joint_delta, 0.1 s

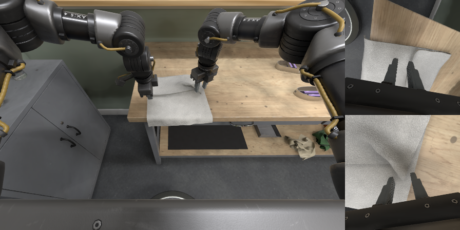R joints 101 10 -114 70 -71 14 -58, 631 -136 196, 7 0 -100, 49 -87 4, 36. L joints 106 14 -109 102 -70 -3 92, 557 99 229, 26 -2 -97, 96 8 25, 22. Torso joints 736. Base. Head 0 54. Camera 123 0 675, 58 0 -81, 0 -100 0

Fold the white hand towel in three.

R488502498501508490501500 B500500500
